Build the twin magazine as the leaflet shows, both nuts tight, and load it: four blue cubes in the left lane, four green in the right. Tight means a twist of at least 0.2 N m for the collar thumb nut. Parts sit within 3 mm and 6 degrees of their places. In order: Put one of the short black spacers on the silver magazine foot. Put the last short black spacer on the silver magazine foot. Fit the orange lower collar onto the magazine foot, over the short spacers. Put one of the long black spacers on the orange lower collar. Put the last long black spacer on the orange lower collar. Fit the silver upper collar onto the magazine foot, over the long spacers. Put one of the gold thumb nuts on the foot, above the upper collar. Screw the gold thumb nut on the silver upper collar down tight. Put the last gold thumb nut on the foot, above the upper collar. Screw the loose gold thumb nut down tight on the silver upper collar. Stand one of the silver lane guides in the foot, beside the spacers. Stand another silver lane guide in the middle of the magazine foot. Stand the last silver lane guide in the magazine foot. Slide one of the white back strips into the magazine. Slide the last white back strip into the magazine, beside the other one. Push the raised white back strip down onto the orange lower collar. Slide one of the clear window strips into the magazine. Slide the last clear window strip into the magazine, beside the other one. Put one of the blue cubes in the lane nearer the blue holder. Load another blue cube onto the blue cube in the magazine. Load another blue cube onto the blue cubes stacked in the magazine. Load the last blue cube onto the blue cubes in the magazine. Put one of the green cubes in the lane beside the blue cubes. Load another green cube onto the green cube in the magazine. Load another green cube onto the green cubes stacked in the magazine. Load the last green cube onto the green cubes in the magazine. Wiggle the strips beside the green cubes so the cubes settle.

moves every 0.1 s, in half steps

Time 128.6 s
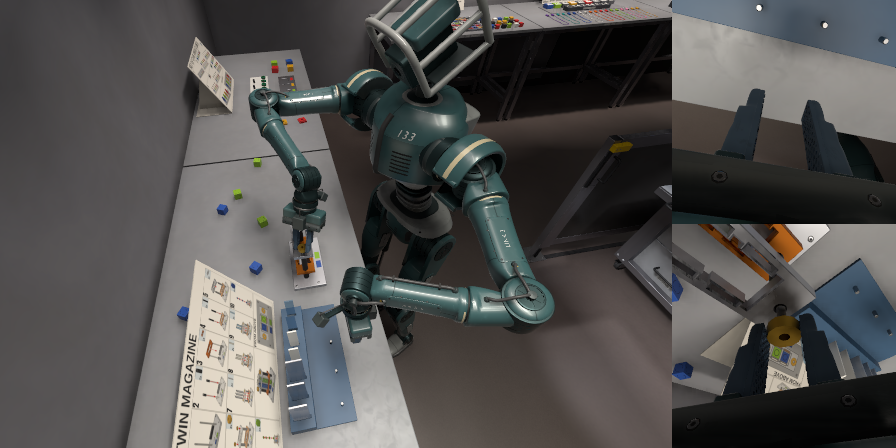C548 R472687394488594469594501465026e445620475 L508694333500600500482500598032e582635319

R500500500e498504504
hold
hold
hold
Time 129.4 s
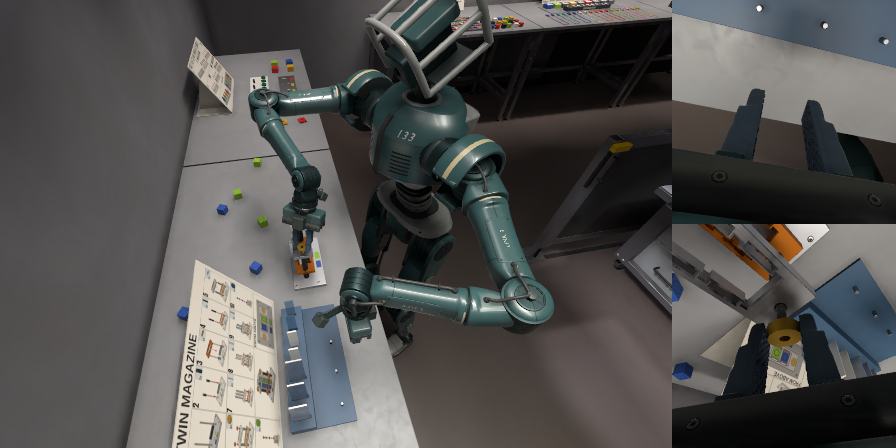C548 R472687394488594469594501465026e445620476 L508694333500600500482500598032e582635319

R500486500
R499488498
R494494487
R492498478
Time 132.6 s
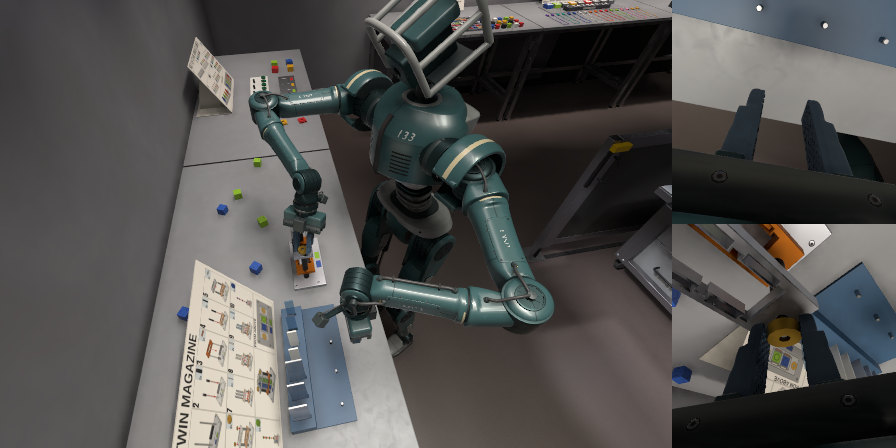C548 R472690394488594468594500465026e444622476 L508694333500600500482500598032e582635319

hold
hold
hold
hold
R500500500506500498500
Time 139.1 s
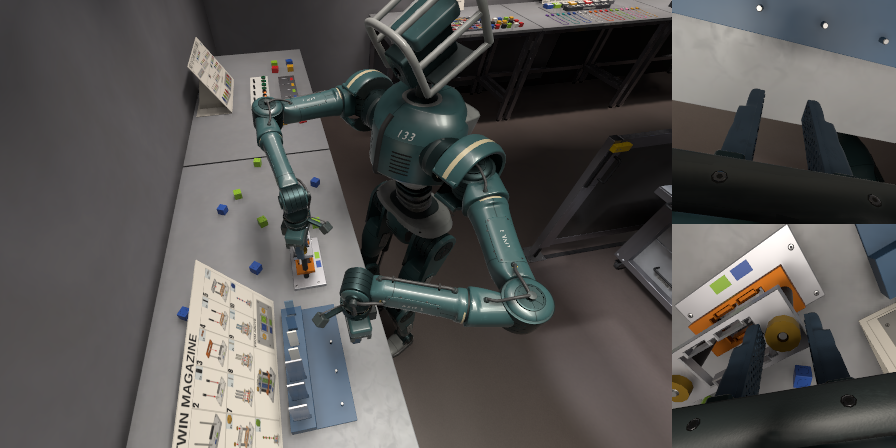C548 R472691395501600502495502400034e449620463 L508694333500600500482500598032e582635319

R500500500499378498500
R500500500497380497500
R500500500497382497500
R500500500499380498500
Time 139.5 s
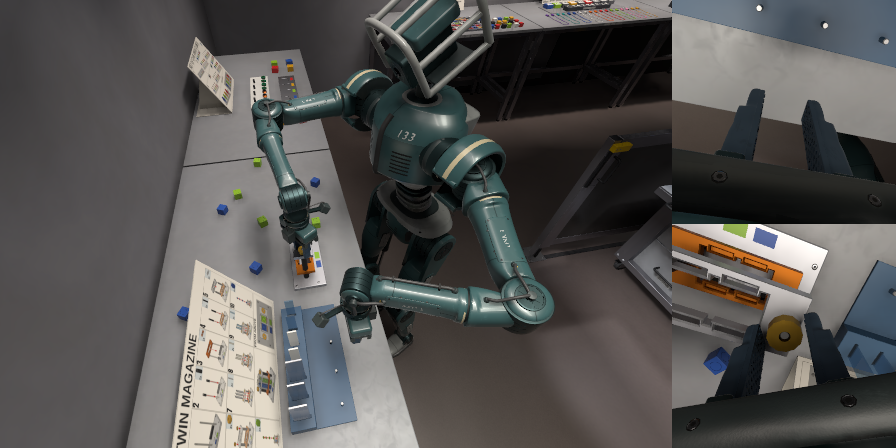C548 R472691395501600501575500434034e449622464 L508694333500600500482500598032e582635319

R500500500499378498500
R500500500499388498500
R500500500500430500500
hold
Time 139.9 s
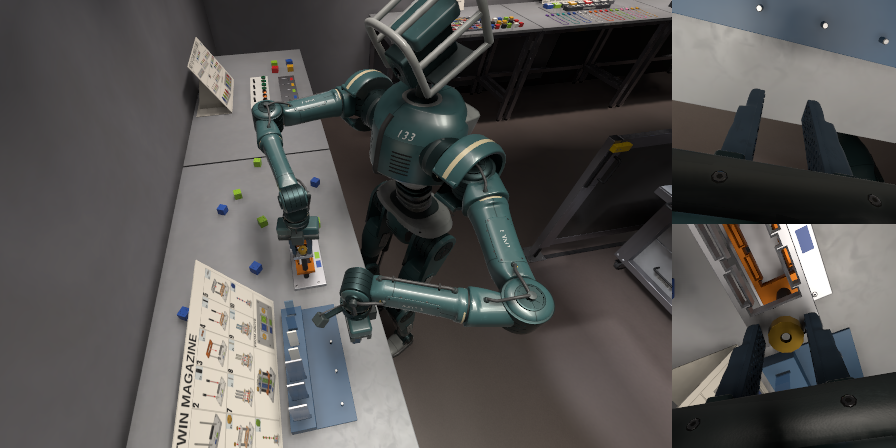C548 R472691395501600502600499503034e449623463 L508694333500600500482500598032e582635319

R500500500500496500500
hold
hold
R500500500500528500483e502492496
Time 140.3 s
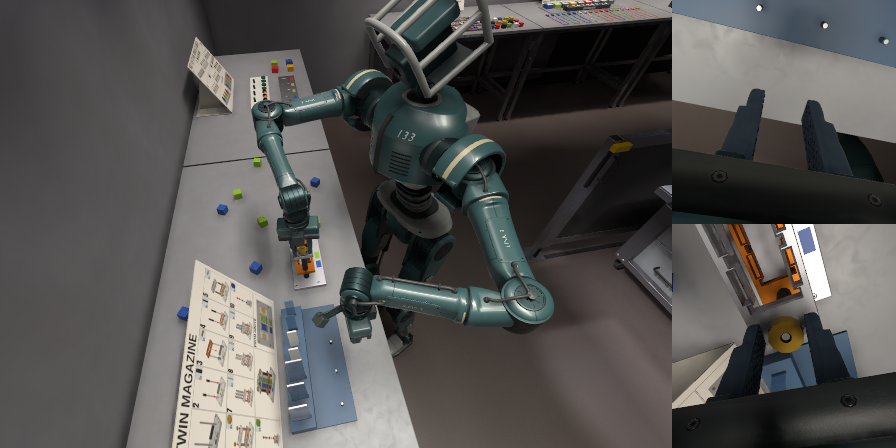C548 R472691395501600502600499503034e449623463 L508694333500600500482500598032e582635319

R500500500501558502500
R500500500501584502500
R496500498501602502500
R496500498501610502500
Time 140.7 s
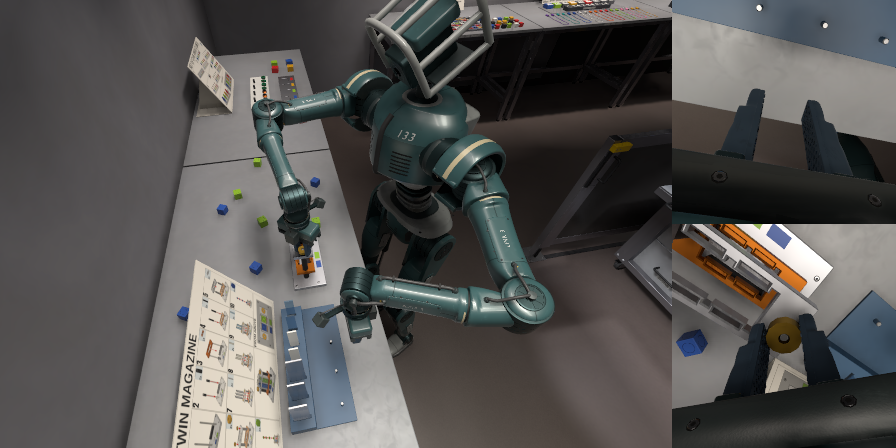C548 R472691395502600502581500441026e449622463 L508694333500600500482500598032e582635319

R496500498503610503500
R497500500503612503500
R497500500501612504500
R500500500500612503500e502490496
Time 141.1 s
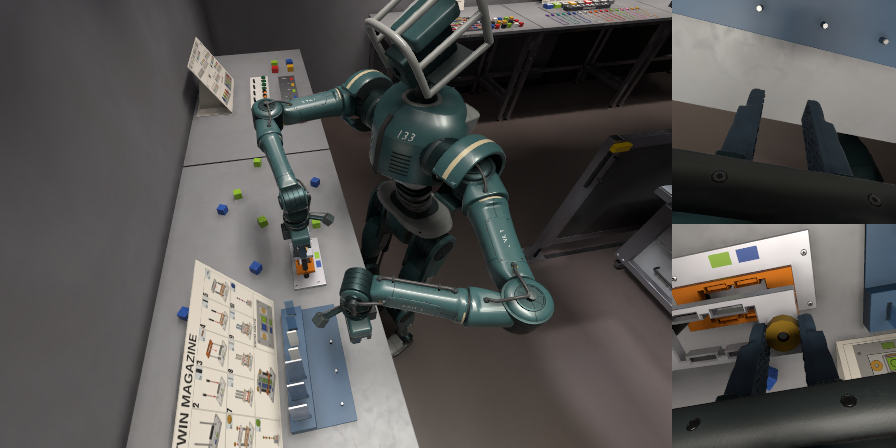C548 R472692395501600502511502401025e449622463 L508694333500600500482500598032e582635319

R500500500501612502490
R500500500501610502500
R500500497501612502500
R500500497503612503500
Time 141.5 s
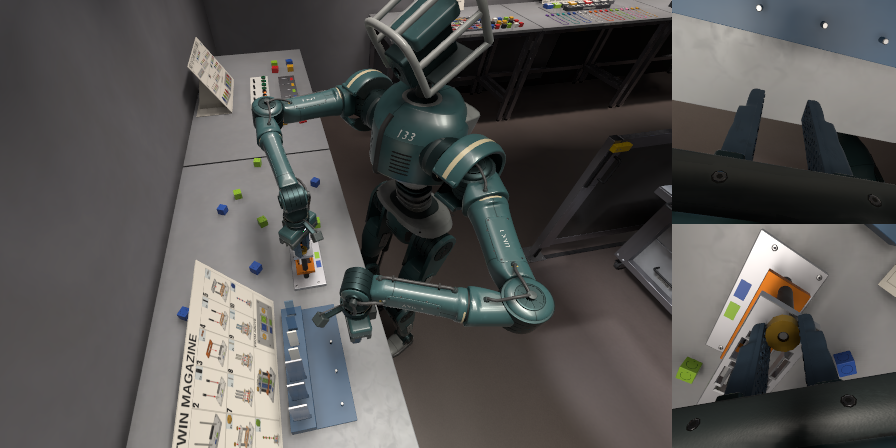C548 R472692395501600501434502425025e449620463 L508694333500600500482500598032e582635319

R500500497503612503500
R500500497501610502500e503488495
R499500496501612502500
R499500496501612502500
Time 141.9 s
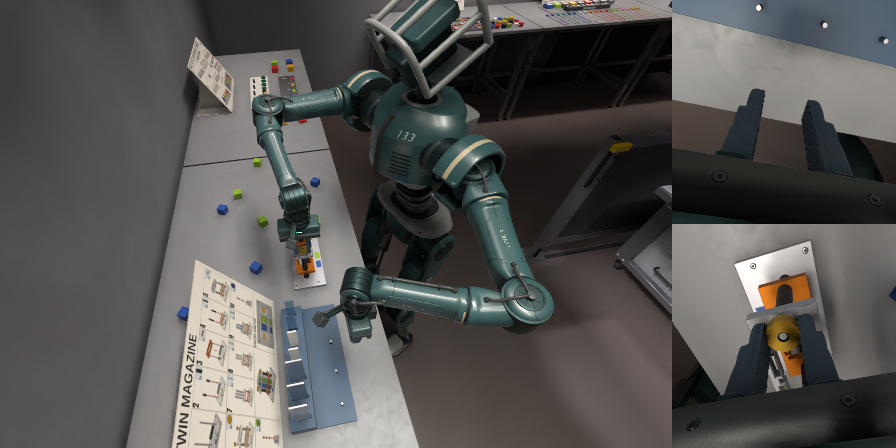C548 R472692395501600502400501498025e449618463 L508694333500600500482500598032e582635319

R497500497501612502500
R496500495501612502500
R496500495503612503500
R496500495503612503500
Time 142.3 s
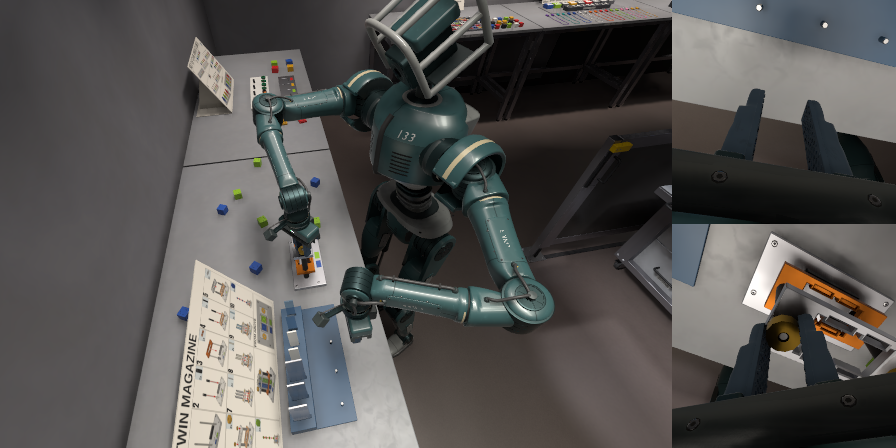C548 R472692395502600502431500572025e449617462 L508694333500600500482500598032e582635319

R495500497501612504500
R495500497501610504500e503486495
R495500497503612503500
R493500498503612503500
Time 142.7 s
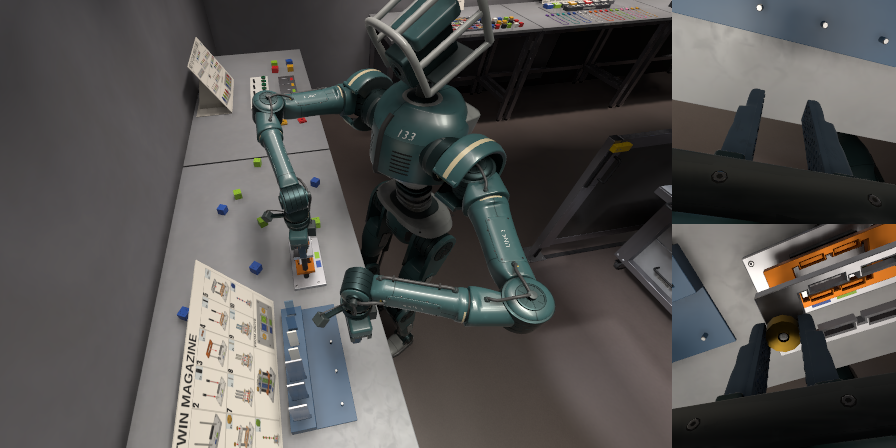C548 R472692395502600501506499600025e450615462 L508694333500600500482500598032e582635319

R494500499503612503500
R494500499504610505500
R494500499504602502500e506484492
R494500499504568502500
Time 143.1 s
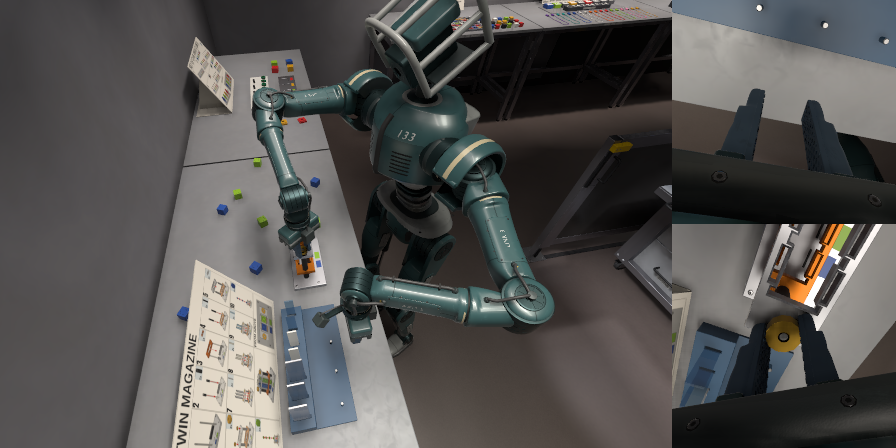C548 R472692394502600501573498568025e450613461 L508694333500600500482500598032e582635319

hold
R496500501501504502500
hold
hold
R496500501500472500510
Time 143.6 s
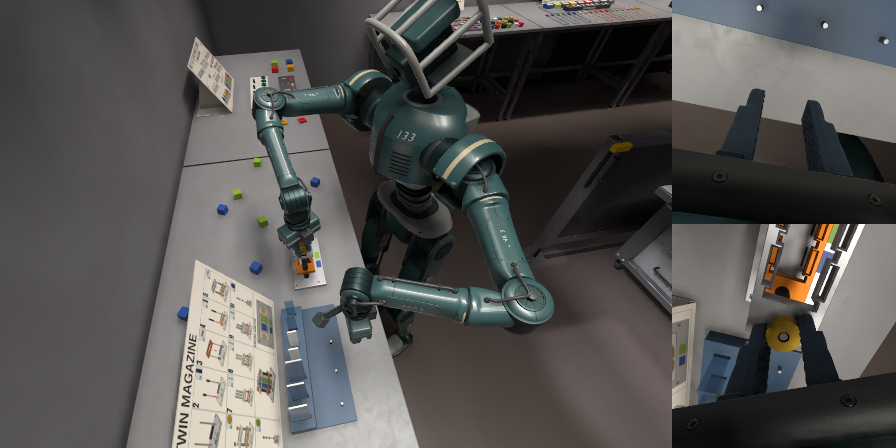C548 R472692394501600502577498564025e451612461 L508694333500600500482500598032e582635319

R496500501500442500500
R498500501499412498500
R500500500499390498500
R500500500499382498500
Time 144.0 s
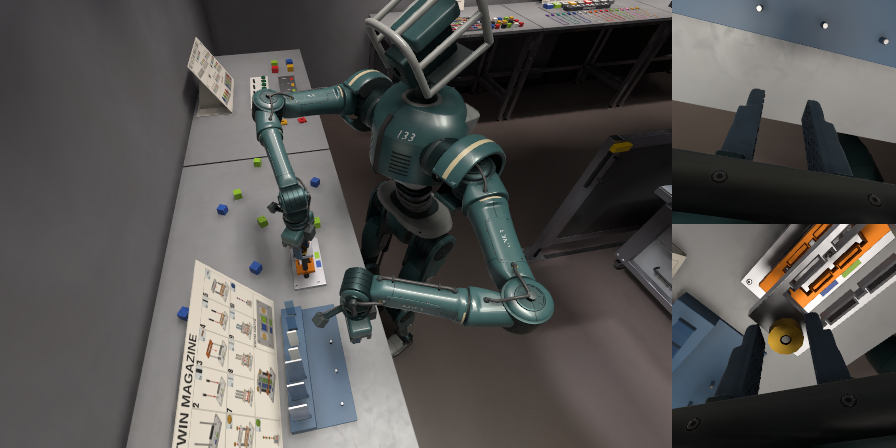C548 R472692395501600502526498596035e450614462 L508694333500600500482500598032e582635319

R500500500499380498500
R500500500499380498500
R500502500499380498500
R500500500497380497500
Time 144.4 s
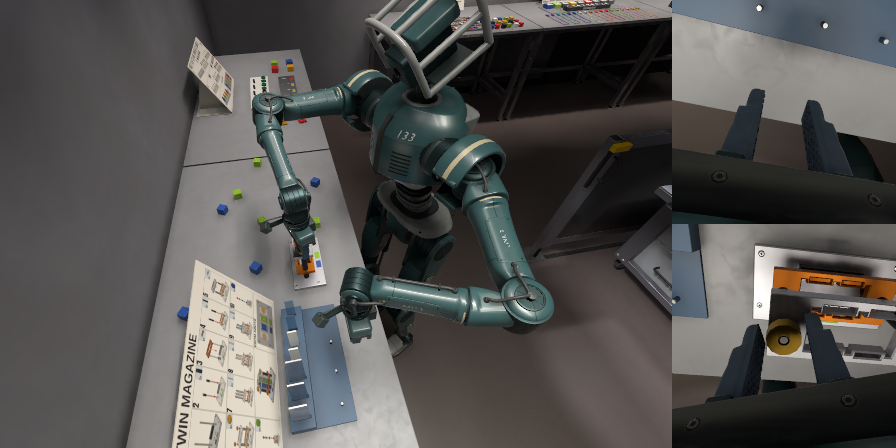C548 R472692395501600502441499581035e450617462 L508694333500600500482500598032e582635319

R500500500497380497500
R500500500499380498500e500500500
R500500500499380498500
R500500500499382498500
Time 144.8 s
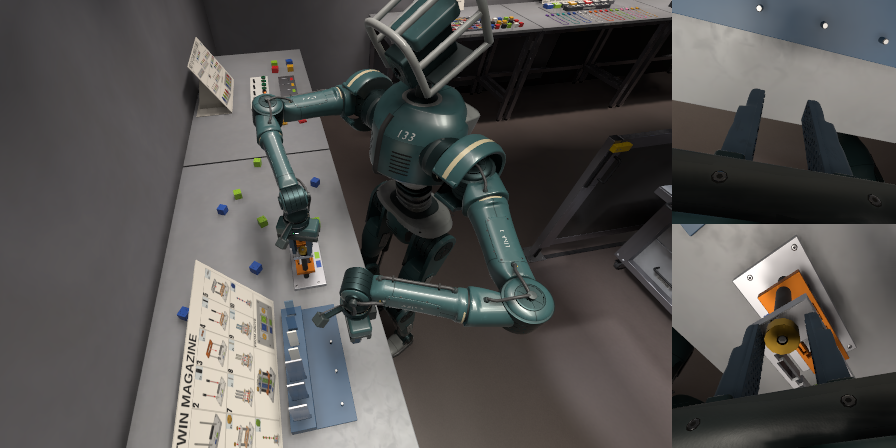C548 R472692395501600502400501505035e449618462 L508694333500600500482500598032e582635319

R500502500499380498500
R500500500497378497500
R500500500497380497500
R500500500499380498500
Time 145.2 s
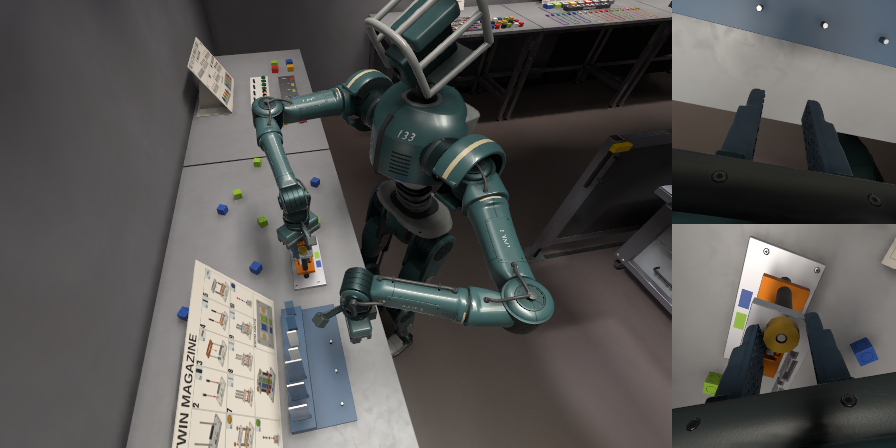C548 R472692395501600502434502425035e449620463 L508694333500600500482500598032e582635319

R500500500499380498500
R500500500499380498500
R500500500499380498500
R500500500499380498500
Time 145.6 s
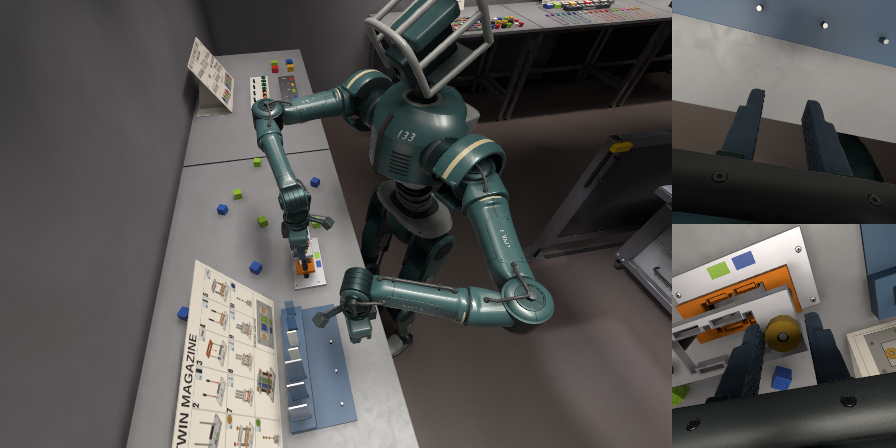C548 R472692395501600502518502402035e449622463 L508694333500600500482500598032e582635319

R500500500499380498500e500500500
R500500500499380498500
R500500500499380498500
R500500500500380497500
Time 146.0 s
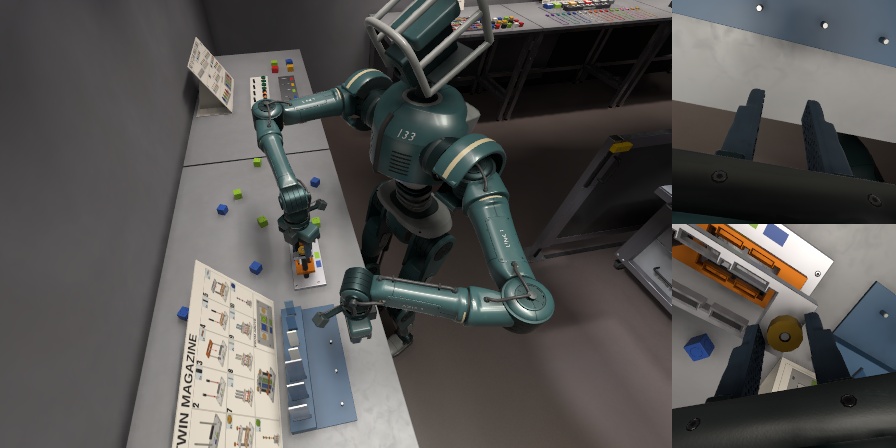C548 R472692395501600502588500452035e449622463 L508694333500600500482500598032e582635319

R500500500500388497500
R502500499499428498500
hold
hold
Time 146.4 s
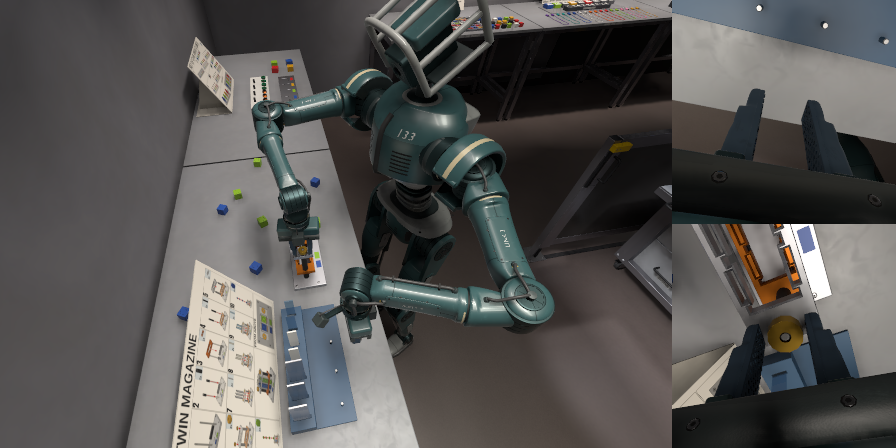C548 R472692395501600502600499504035e449623463 L508694333500600500482500598032e582635319

hold
R500500500500528500482
R500500500501558502500
R500500500501586502500e502492496
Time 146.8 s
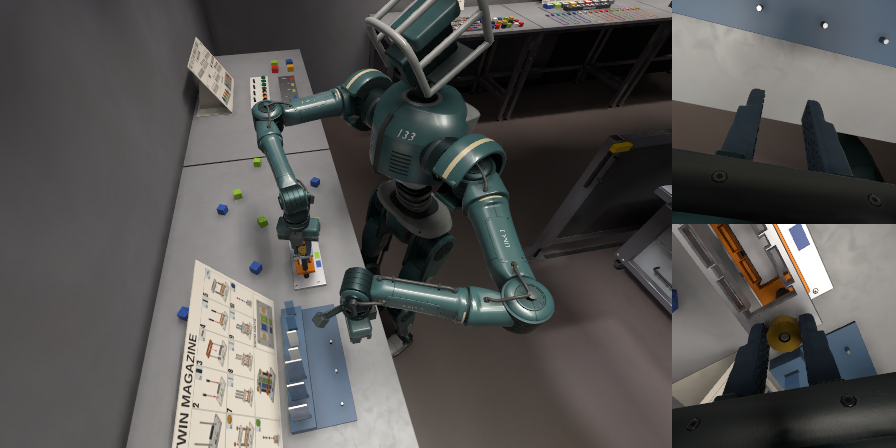C548 R472692395501600502599499483025e449623463 L508694333500600500482500598032e582635319

R498500501501608502500
R498500501501618502500
R498500501503620503500
R498500501503622503500
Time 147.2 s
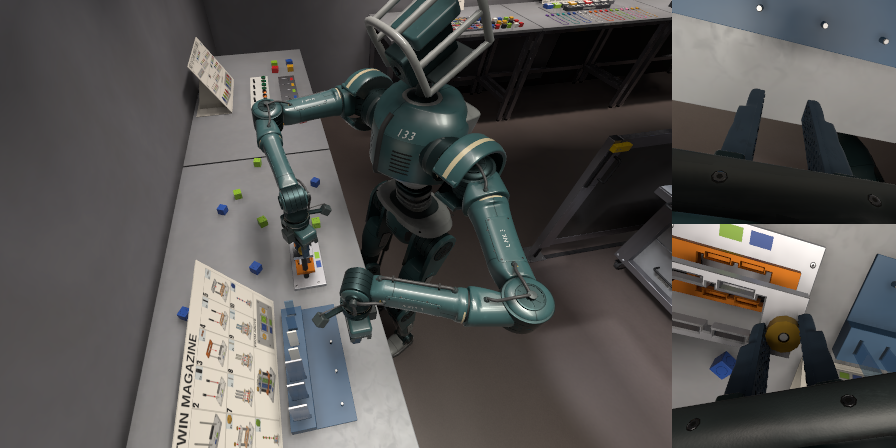C548 R472692395501600501553500415025e449622463 L508694333500600500482500598032e582635319

R500500500503620503500e502490499
R500500500504620502500
R499500498504620502500
R499500498501620502500
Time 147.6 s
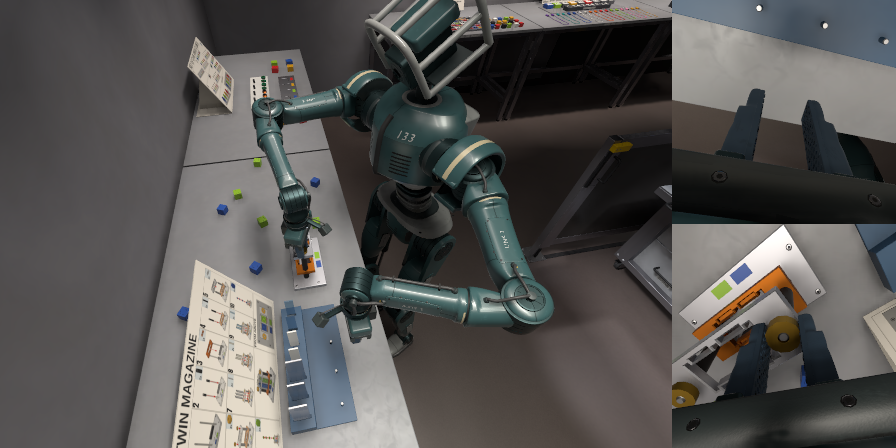C548 R472692395501600502467502406025e449621463 L508694333500600500482500598032e582635319

R499500498501620502500
R499500498503620503500
R499500498503622503500e502490496
R497500497503620503500
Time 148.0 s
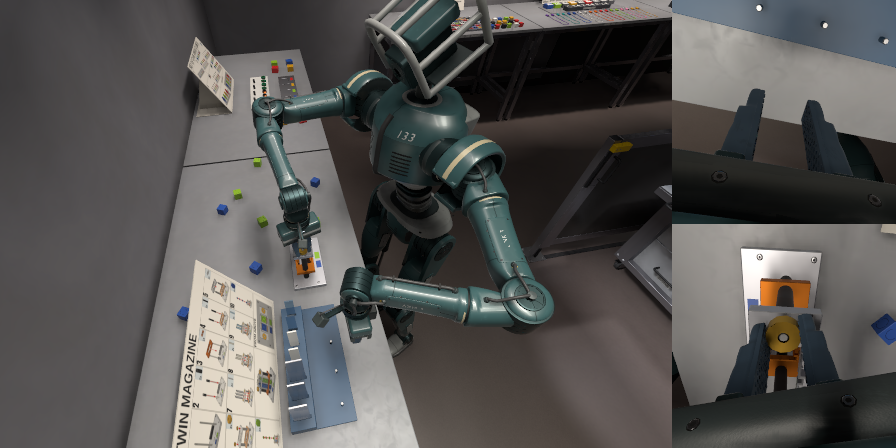C548 R472692395501600502406502466025e449620463 L508694333500600500482500598032e582635319

R497500497501620502500
R497500497500622503500e502490499
R497500497501622504500
R497500497503622503500
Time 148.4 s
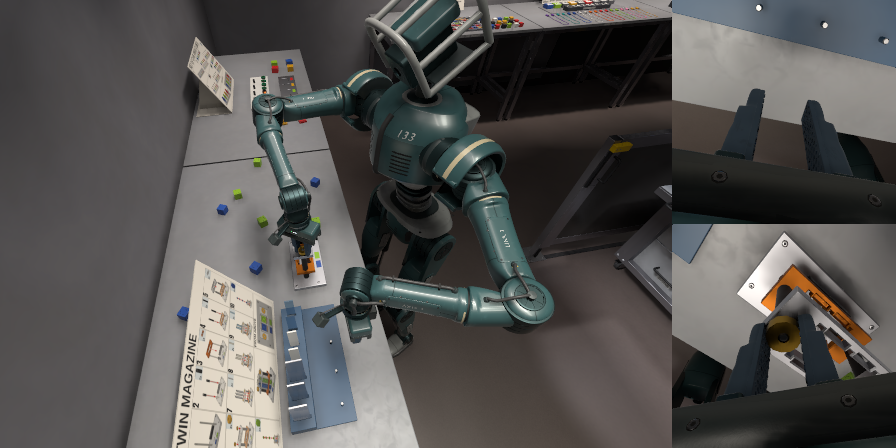C548 R472692395502600502415501553025e449618463 L508694333500600500482500598032e582635319

R496500498503620503500
R496500498503620503500
R496500498503620503500e505482493
R496500498503620503500
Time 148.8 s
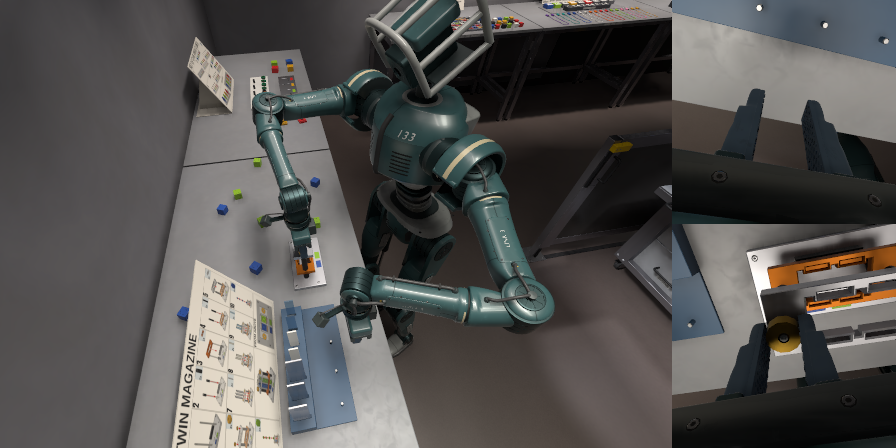C548 R472692395502600501488499599025e450616462 L508694333500600500482500598032e582635319

R496500498503620503500
R494500499503620503500
R494500499503614503500
R496500501504572502500
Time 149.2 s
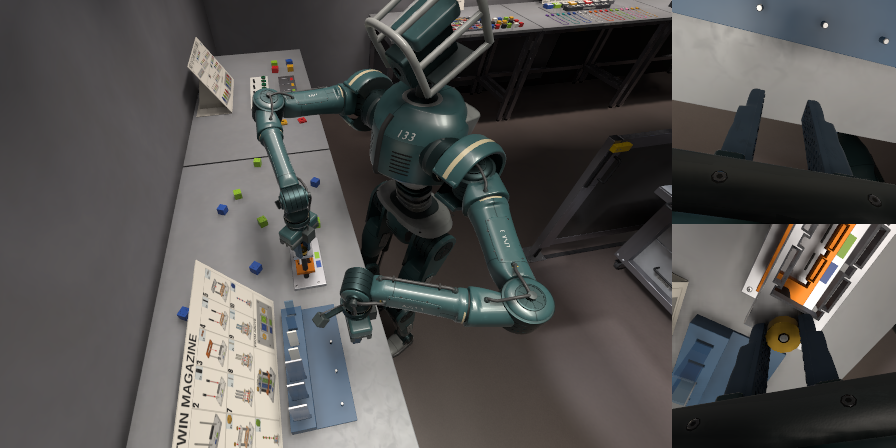C548 R472692395502600501568498573025e450614462 L508694333500600500482500598032e582635319

hold
R496500501501504502500
hold
hold
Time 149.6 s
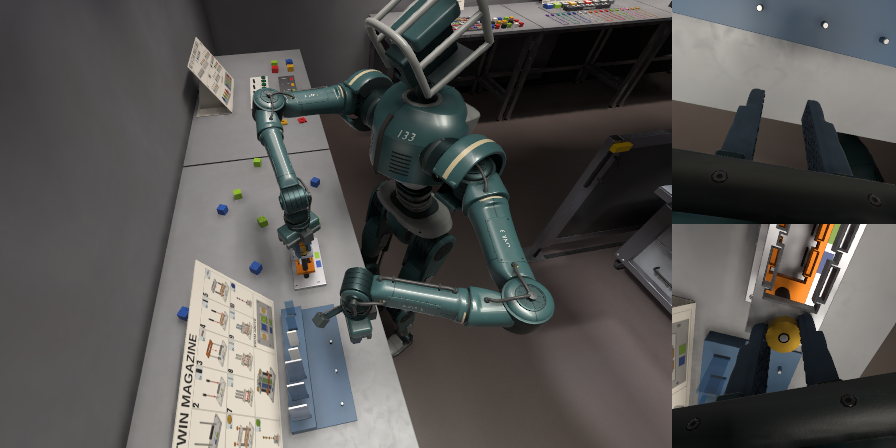C548 R472692395501600502577498564025e450613461 L508694333500600500482500598032e582635319

R500500500500500500500
hold
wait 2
R497500500500472500510
R496500501500440500500
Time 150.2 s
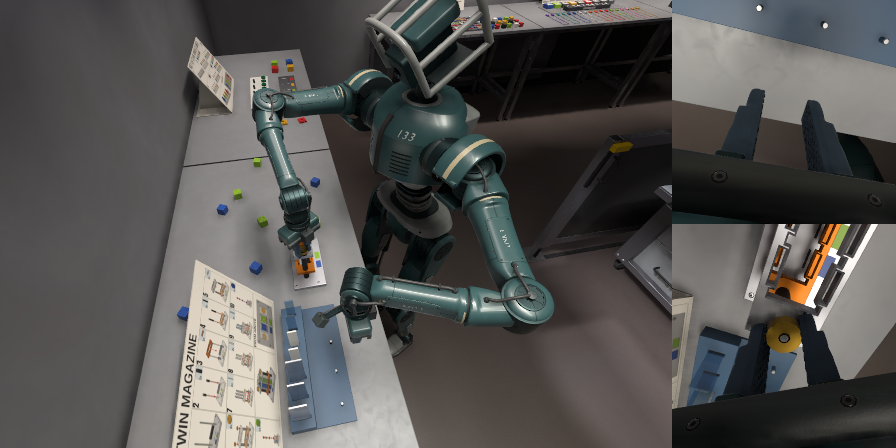C548 R472692395501600502567498574031e450613461 L508694333500600500482500598032e582635319

R496500501499410498500
R500500500499392498500
R500500500499382498500
R502500499499378498500
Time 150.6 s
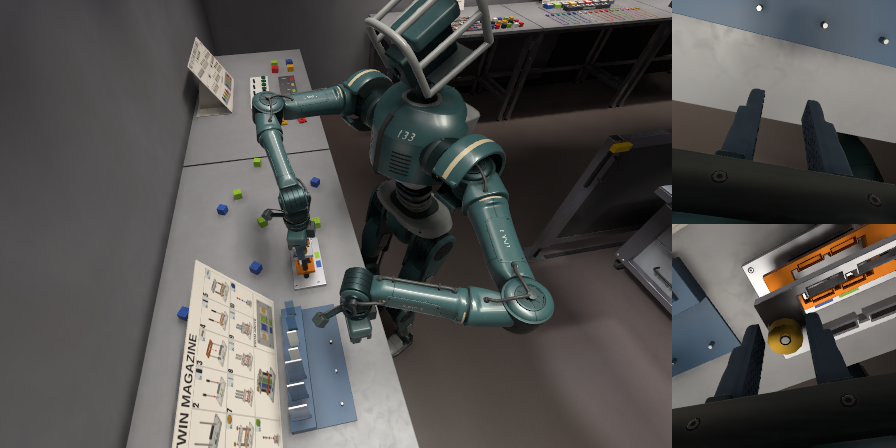C548 R472692395501600502493498600035e450616462 L508694333500600500482500598032e582635319

R500502500499380498500
R500500500499380498500
R500500500497380497500
R500500500497380497500
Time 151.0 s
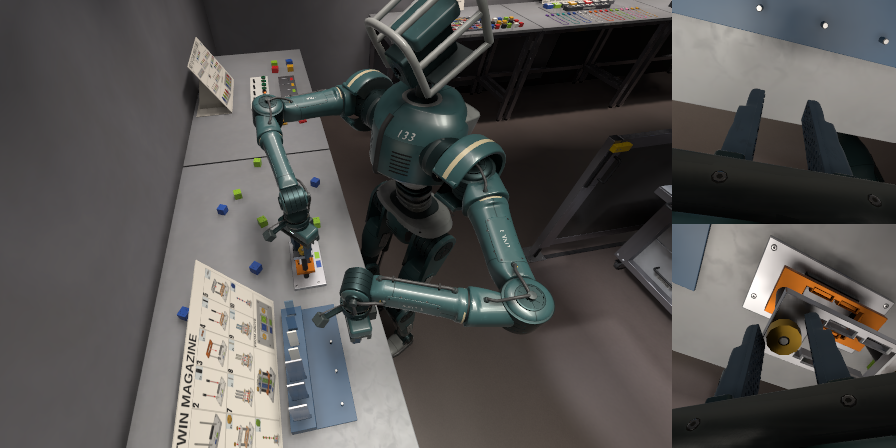C548 R472692395502600502418500557035e449618462 L508694333500600500482500598032e582635319

R500500500499382498500e500502500
R500500500499380498500
R500500500499380498500
R500500500497380497500
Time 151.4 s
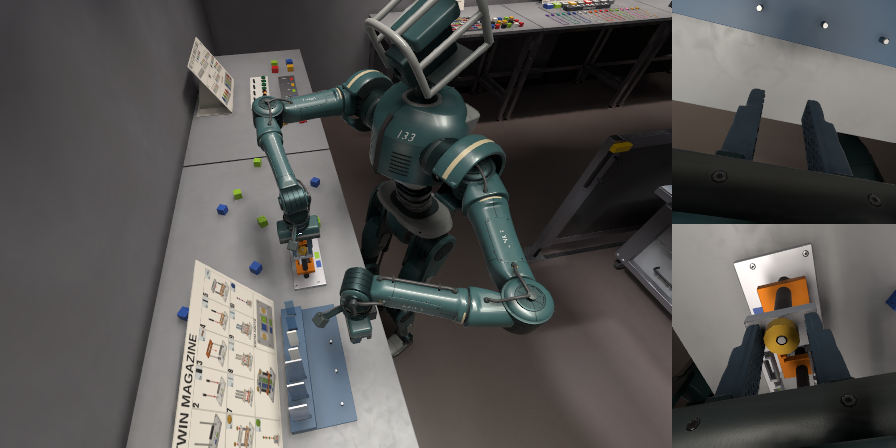C548 R472692395501600502404502471035e449619462 L508694333500600500482500598032e582635319

R500500500497380497500
R500500500499380498500
R500500500499380498500
R500500500499380498500e500500500
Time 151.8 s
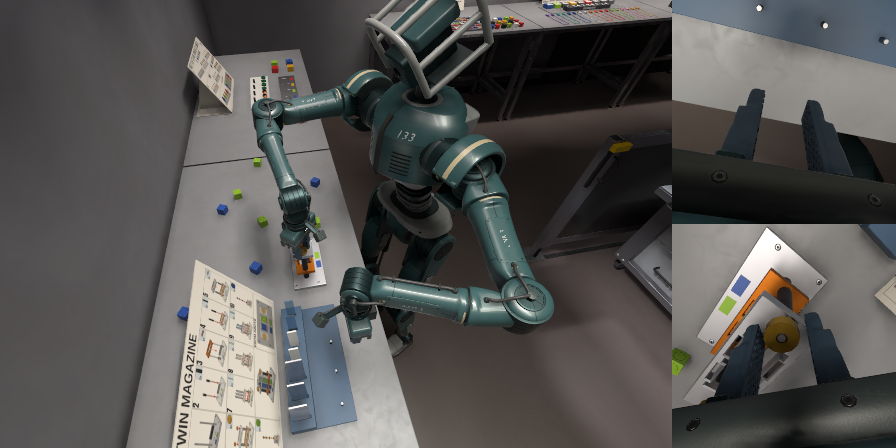C548 R472692395501600502463502407035e449621463 L508694333500600500482500598032e582635319

R500500500499380498500
R502500499497380497500
R500500500497380497500
R498500501499380498500
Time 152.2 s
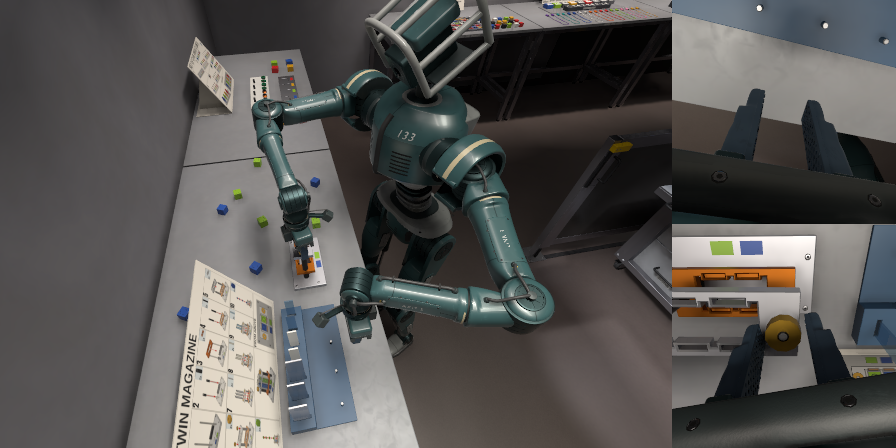C548 R471692395501600502549501413035e449622463 L508694333500600500482500598032e582635319

R501500502499380498500
R502500499499378498500
R500500500499380498500
R500500500499388498500
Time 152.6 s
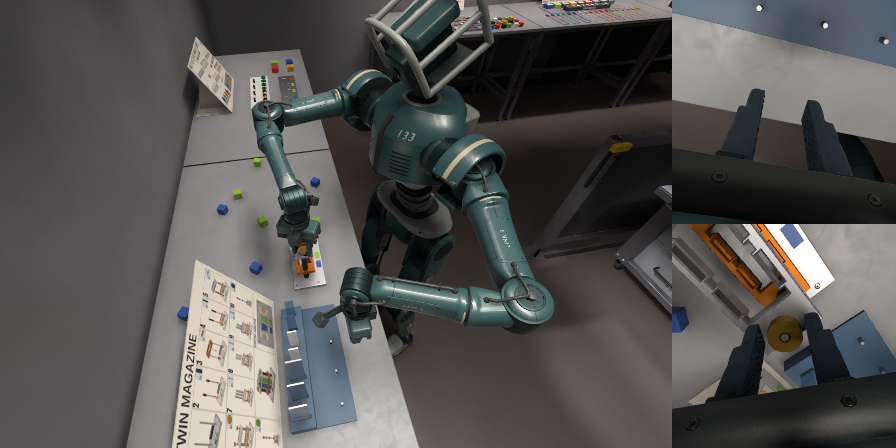C548 R472692395501600502599499483035e449623463 L508694333500600500482500598032e582635319

R500500500499430498500
R500500500500474500500
hold
hold
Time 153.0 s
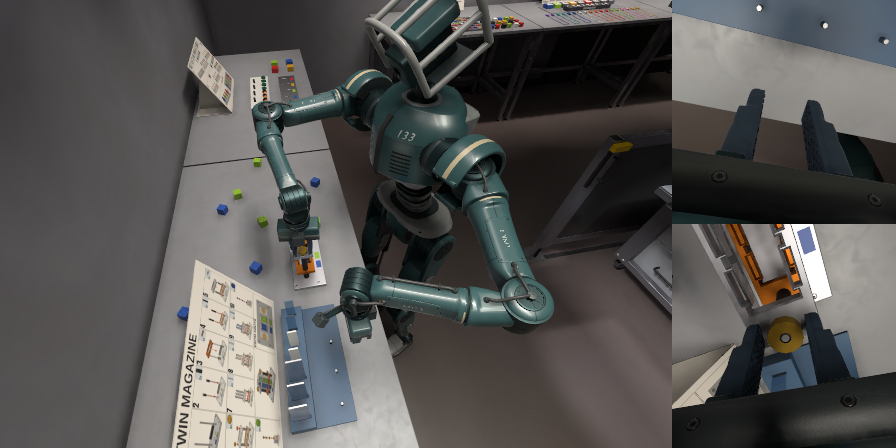C548 R472692395501600502600499504035e449624463 L508694333500600500482500598032e582635319

R500500500500528500482e502492496
R500500500500558500500
R500500500501588502500
R497500500501610502500
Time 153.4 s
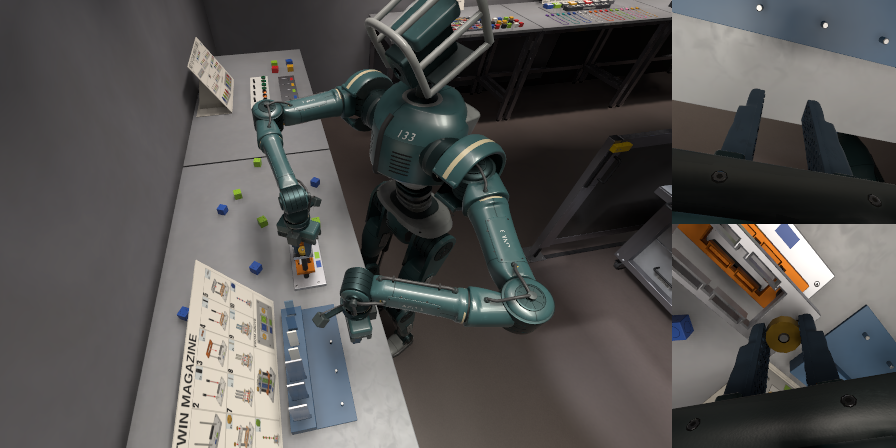C548 R472692395501600502590500456025e449622463 L508694333500600500482500598032e582635319

R497500500501618502500
R498500501503620503500
R498500501503620503500
R500500500503620503500e502490496
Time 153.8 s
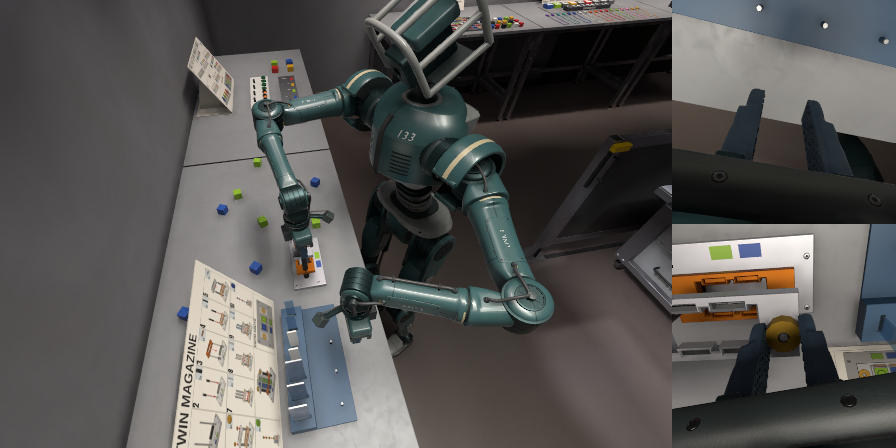C548 R472692395501600501523501403025e449622463 L508694333500600500482500598032e582635319

R500500500503620503500
R500500500501620502500
R499500498501622502500
R499500498503620500500e502492499
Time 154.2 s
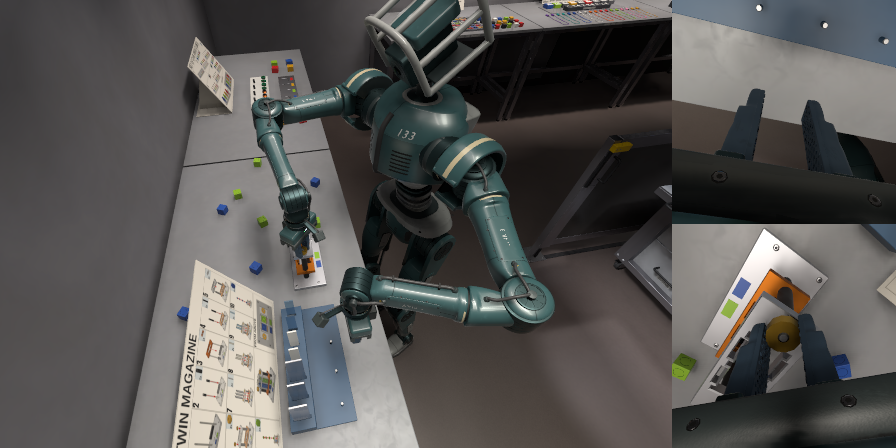C548 R472692395501600501438502422025e449621463 L508694333500600500482500598032e582635319

R499500498503620500500
R499500498503620503500
R499500498503622503500
R497500497501620502500
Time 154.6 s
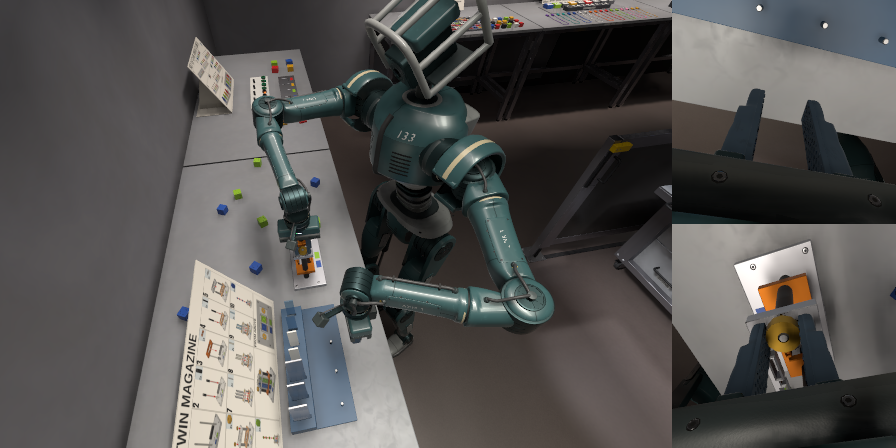C548 R472692395502600502400502499025e449620463 L508694333500600500482500598032e582635319

R497500497501620502500
R497502497503620503500
R496502498503620503500e503486495
R496500498501620504500
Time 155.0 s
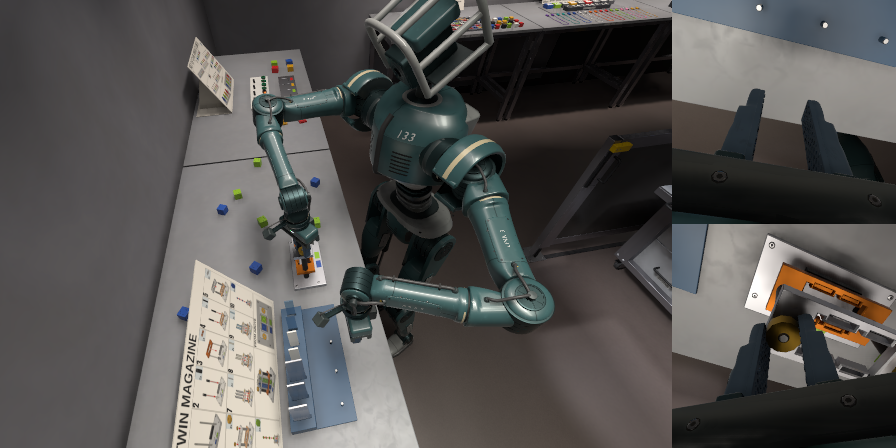C548 R472692395502600502437500577025e449618462 L508694333500600500482500598032e582635319

R496500498503622503500
R496500498503622503500
R496500498503622503500
R494500499503620503500
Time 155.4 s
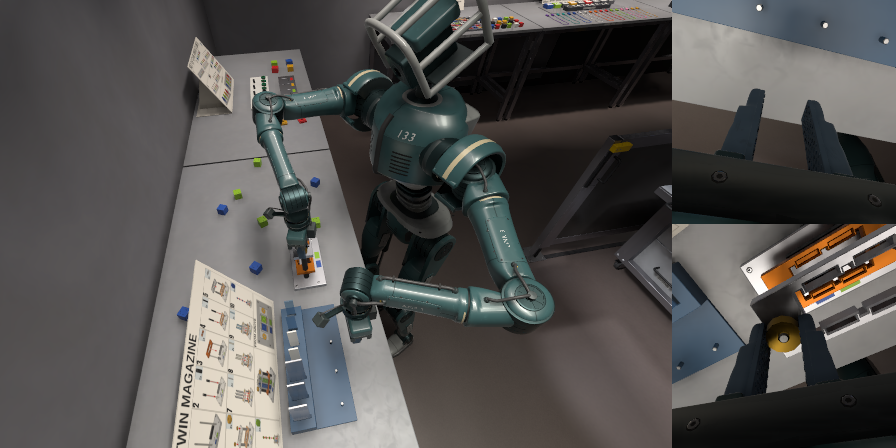C548 R472692395502600501521499598025e450616462 L508694333500600500482500598032e582635319

R494500499504620502500
R494500499504612502500e507484489
R496500501503572503500
hold
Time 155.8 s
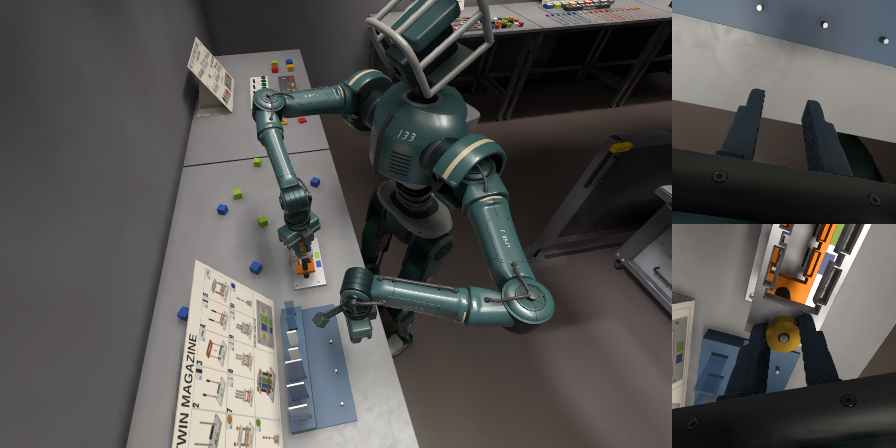C548 R472692395501600501576498565025e450614461 L508694333500600500482500598032e582635319

hold
hold
R500500500500500500500
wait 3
R498500501500472500510
